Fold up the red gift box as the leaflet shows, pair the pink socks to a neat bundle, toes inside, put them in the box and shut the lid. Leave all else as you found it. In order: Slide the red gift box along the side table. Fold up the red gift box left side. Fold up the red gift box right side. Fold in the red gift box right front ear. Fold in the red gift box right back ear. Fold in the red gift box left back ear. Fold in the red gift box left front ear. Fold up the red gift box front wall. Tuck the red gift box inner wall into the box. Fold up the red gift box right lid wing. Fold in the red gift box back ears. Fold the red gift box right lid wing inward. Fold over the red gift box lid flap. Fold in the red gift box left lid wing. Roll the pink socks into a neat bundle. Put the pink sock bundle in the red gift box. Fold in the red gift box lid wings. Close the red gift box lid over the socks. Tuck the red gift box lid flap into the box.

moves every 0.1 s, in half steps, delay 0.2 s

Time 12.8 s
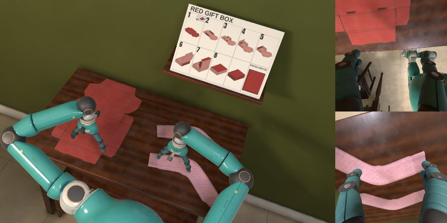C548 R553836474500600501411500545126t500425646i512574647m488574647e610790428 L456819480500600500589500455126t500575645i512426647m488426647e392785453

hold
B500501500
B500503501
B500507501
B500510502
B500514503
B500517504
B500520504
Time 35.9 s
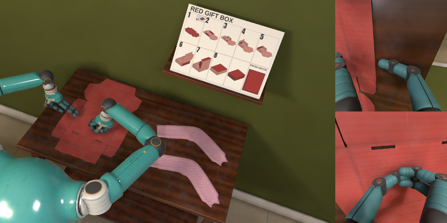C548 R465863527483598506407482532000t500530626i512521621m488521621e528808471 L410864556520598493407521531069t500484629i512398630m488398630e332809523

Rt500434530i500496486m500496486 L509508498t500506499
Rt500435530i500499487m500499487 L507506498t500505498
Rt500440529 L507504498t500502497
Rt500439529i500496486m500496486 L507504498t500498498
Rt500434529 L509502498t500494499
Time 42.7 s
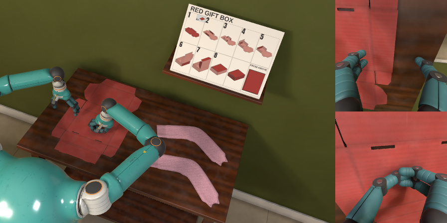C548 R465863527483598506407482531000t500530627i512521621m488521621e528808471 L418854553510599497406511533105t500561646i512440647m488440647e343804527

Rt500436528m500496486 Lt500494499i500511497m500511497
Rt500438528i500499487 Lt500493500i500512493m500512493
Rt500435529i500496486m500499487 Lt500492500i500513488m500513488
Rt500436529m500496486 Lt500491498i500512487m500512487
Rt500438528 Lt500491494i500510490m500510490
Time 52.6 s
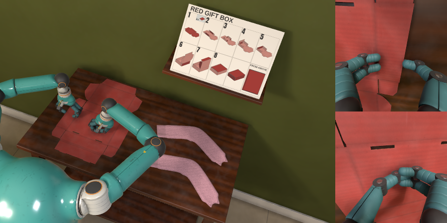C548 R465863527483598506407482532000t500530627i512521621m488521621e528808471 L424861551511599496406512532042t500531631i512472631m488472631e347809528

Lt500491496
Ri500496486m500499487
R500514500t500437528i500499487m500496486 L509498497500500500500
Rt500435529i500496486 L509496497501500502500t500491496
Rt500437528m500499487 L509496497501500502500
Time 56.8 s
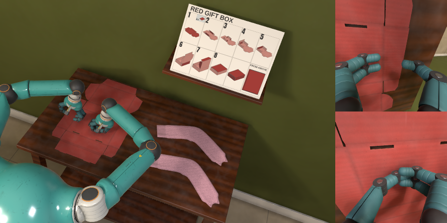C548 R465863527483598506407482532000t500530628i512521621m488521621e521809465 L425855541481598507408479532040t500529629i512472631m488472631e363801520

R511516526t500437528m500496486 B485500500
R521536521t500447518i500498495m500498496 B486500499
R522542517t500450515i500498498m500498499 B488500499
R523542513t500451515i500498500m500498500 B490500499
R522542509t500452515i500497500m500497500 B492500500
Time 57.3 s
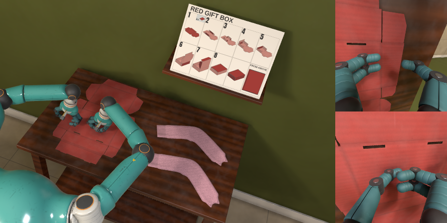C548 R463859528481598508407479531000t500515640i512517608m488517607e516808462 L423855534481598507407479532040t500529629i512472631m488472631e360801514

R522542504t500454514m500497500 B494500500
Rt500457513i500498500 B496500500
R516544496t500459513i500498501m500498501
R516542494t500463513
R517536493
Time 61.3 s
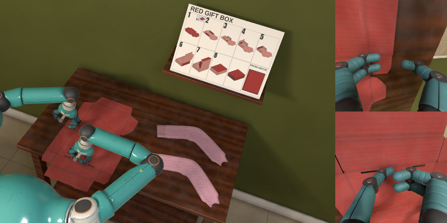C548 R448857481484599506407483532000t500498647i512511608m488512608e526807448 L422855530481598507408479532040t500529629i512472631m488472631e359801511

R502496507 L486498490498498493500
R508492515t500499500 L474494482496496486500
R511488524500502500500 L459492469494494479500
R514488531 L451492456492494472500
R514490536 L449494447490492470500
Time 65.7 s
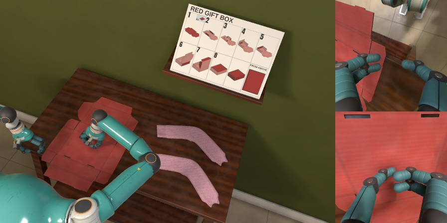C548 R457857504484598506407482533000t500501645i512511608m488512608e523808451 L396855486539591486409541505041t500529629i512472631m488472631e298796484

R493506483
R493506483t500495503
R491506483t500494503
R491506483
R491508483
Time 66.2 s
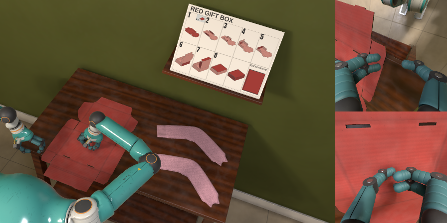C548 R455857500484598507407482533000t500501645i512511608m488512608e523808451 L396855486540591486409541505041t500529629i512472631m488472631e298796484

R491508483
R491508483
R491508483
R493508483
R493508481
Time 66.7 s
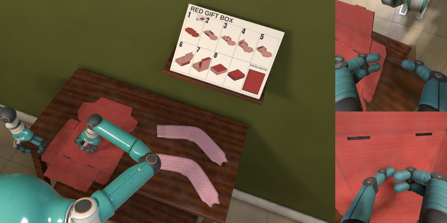C548 R453857497484598507407482533000t500500645i512511608m488512608e523808451 L396855486539591486409541505041t500529629i512472631m488472631e298796484

R491508481
R491508483t500494503
R493508483
R494508486
hold
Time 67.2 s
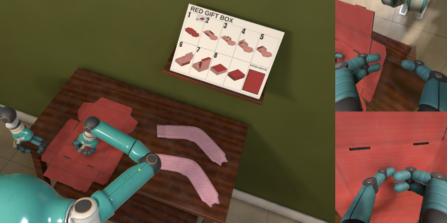C548 R450857493484598507407482533000t500500645i512511608m488512608e523808450 L396855486540591486409541505041t500529629i512472631m488472631e298796484

hold
R499508496
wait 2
R501492504
R503476518t500494504
R507470546t500498502
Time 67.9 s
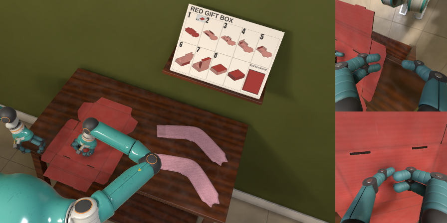C548 R450857491483598506407482533000t500500645i512511608m488512608e523809450 L396855486539591486409541505041t500529629i512472631m488472631e298796484

R509476566t500503498
R510488564t500505497e478488518
R508496548500500500500
R505498526500500500500t500502499
hold
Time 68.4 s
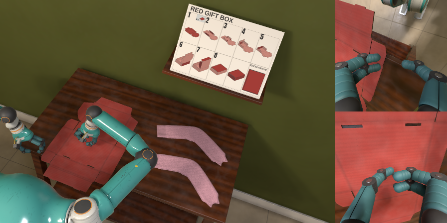C548 R452852504483598505407483533000t500498646i512511608m488512608e519806454 L396855486539591486409540505041t500529629i512472631m488472631e298796484

hold
hold
Rt500462509
hold
Rt500462506
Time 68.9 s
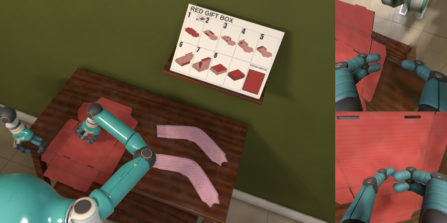C548 R452851506483598505407483533001t500494649i512511608m488512608e518805455 L396855486540591486409541505041t500529629i512472631m488472631e298796484

Rt500470498
Rt500475496
Rt500478495
Rt500479494
Rt500483494
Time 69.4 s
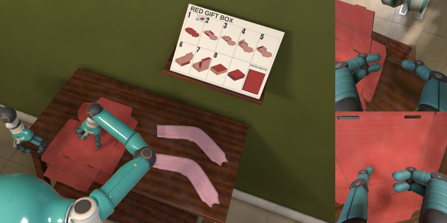C548 R452851506483598505407483533049t500445652i512511608m488512608e518805455 L396855486539591486409541505041t500529629i512472631m488472631e298796484

hold
hold
R502500501
R505502504
R506502506499500498500
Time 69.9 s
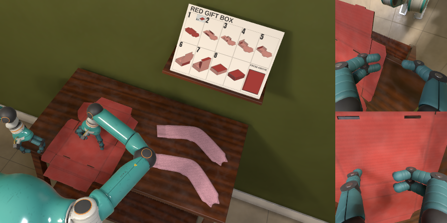C548 R452851506483598505407483533069t500425646i512511608m488512608e518805455 L396855486539591486409541505041t500529629i512472631m488472631e298796484

R506502506
R505502504499500498500
R507502504499500498500
R505502504499500496500
R505504504
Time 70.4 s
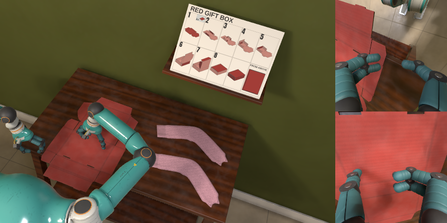C548 R454852508485599504407485534069t500425646i512511608m488512608e517805456 L396855486539591486409541505041t500529629i512472631m488472631e298796484

R505504506499500498500
R506504506499500498500
R505506504499500496500
R503508503499500496500
R501508502
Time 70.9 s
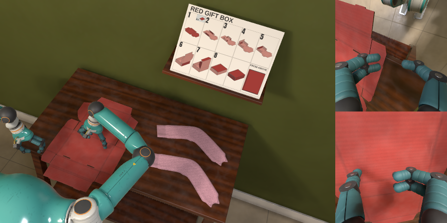C548 R455853509488599503407488534069t500425646i512511608m488512608e516805456 L396855486539591486409541505041t500529629i512472631m488472631e298796484

R500508500
R501508498
R500508500
R500508500
R498510499
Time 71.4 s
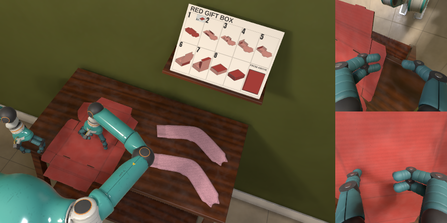C548 R456855509490599503407489534069t500425646i512511608m488512608e516806457 L396855486539591486409541505041t500529629i512472631m488472631e298796484

R498512499
R502500501t500501500
R502498499t500503501
Rt500504501
hold
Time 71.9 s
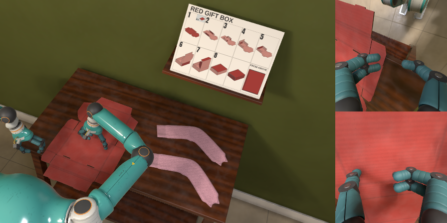C548 R456855509490600503406490534070t500425645i512511608m488512608e515806457 L396855486540591486409541505041t500529629i512472631m488472631e298796484

hold
R499502502500500500500t500501501
R500502500t500500501
hold
R500504500t500499500
R499504498t500498499
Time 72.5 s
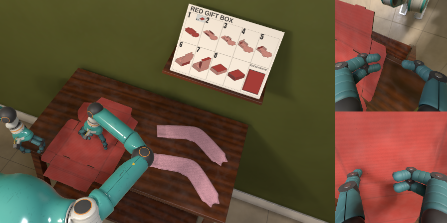C548 R456855509490599503406490534068t500426646i512511608m488512608e516806457 L396855486540591486409541505041t500529629i512472631m488472631e298796484

R497504495t500497498
R498504493t500497498
R497502491t500498498
R495502488t500500499
R492502485t500503501
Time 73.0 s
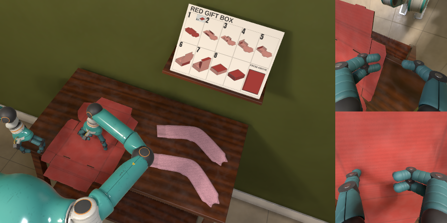C548 R455856508491600503406490534071t500423645i512511608m488512608e516806457 L396855486540591486409541505041t500529629i512472631m488472631e298796484

R492500485t500507503
R492500485t500511505
R493502483t500513506
R491504483t500513505
R491504483t500510504
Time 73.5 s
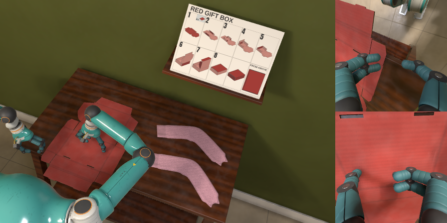C548 R453856504491600503406490534068t500427646i512511608m488512608e517806456 L396855486540591486409541505041t500529629i512472631m488472631e298796484

R490506484t500505502
R491506483t500499500
R489508482t500493497
R491506483t500489494
R493506483t500487492
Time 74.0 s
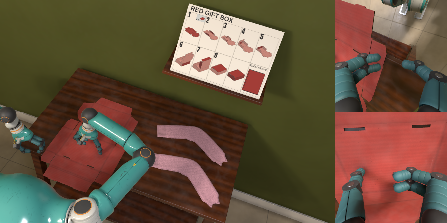C548 R451855500492600503406491533064t500431648i512511608m488512608e517806456 L396855486540591486409541505041t500529629i512472631m488472631e298796484

R493504483t500488492
R492500485t500495496
R495498490t500503502
R496500493t500508505
Rt500508506
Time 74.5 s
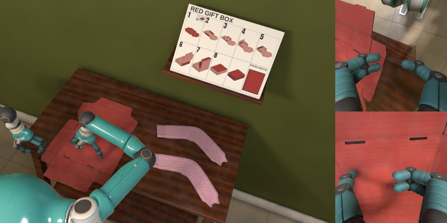C548 R449856496490599503406490534079t500415639i512511608m488512608e518807455 L396855486539591486409541505041t500529629i512472631m488472631e298796484

Rt500506504
Rt500509505
Rt500512506
R501498502t500514506 L503500505
R506486508t500514505 L513498521501502502500
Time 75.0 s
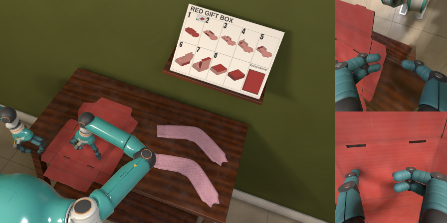C548 R449856495490600503406490534072t500422644i512511608m488512608e518807455 L396855486539591486409541505041t500529629i512472631m488472631e298796484

R518476518 L523496542503506505500
R538474532501500504500t500507502 L535494563505508506500
R554478542503500505500e522490482 L546494577506508508500
R564488542503500505500t500502500e523488480 L550496582508510509500
R566492543503500505500e523496480 L552496583508510509500
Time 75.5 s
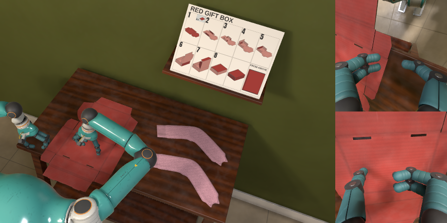C548 R453851499489599503406489534057t500437650i512511608m488512608e519805454 L400854494537592486408538509041t500529629i512472631m488472631e305800491

R569494542 L550498582508510509500
R569496540501500504500 L551500580508510509500e578510540
R568496537503500505500 L553500579508508509500e579504534
R571498536 L554502577508508509500e581500529
R573498535503500503500 L556504578508510509500
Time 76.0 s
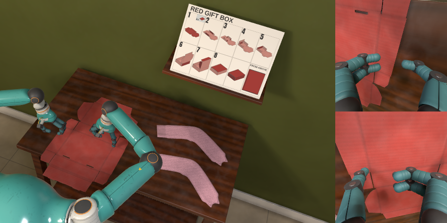C548 R472849511484599504407484533055t500439651i512511608m488512608e525805449 L416854518527596489407529521041t500529629i512472631m488472631e330806506

R572502532 L558510578506510508500
R572502532501502502500 L558514576506508508500
R568500531503502503500 L556514571508508507500
R556500523 L545512553506506506500
R539500516502500501500 L531508536505504504500
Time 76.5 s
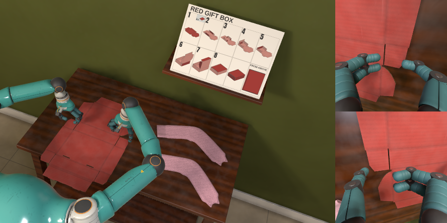C548 R490849519481598506408481534055t500439651i512511608m488512608e527805447 L430856537519598491407521530041t500529629i512472631m488472631e350807511

R516500509 L515504519
R503500503
hold
L498500499500500500500
hold
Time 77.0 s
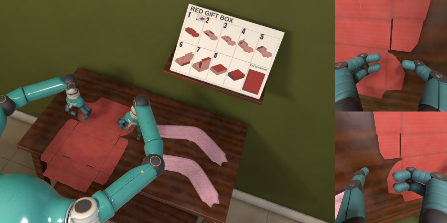C548 R498849523480598507408479533055t500439651i512511608m488512608e527805447 L437858545516599494407517534041t500529629i512472631m488472631e363807511

Rt500533503
Rt500557497
Rt500546497
Rt500527495
Rt500512496
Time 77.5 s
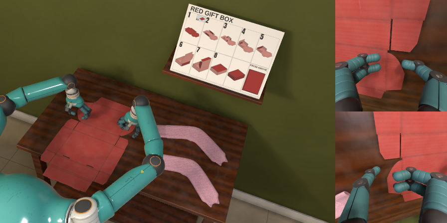C548 R498849523480598507408479533009t500485651i512511608m488512608e527805447 L437858545516599494407517534041t500529629i512472631m488472631e363807511

Rt500510496
hold
hold
hold
R500502500t500501500 L500502500
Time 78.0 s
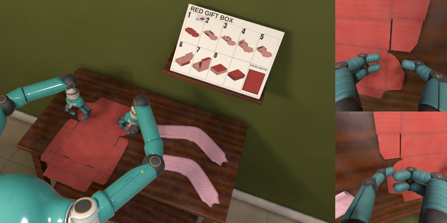C548 R498849523480598507408479533000t500499646i512511608m488512608e527805447 L437858545516599494407517534041t500529629i512472631m488472631e363807511

R500506500 L502504501
R498512499 L502506501
R498516499 L500508500
R498518499 L499508498
R498518499 L501508498
R498518499 L500508500
